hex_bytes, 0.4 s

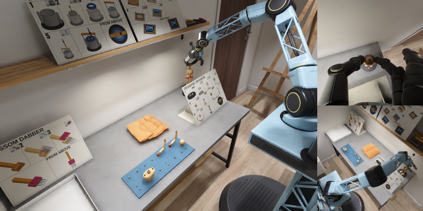R 233 587 1453, -22 83 52, 92 0 39, 25, tips 0 -27 176, 30 97 176, 0 21 178, -30 97 175. Base. Camera 880, -3 57 82, 100 6 0

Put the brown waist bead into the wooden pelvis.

7BE800866800800800EEC800800800800800800800800800800800800800800800
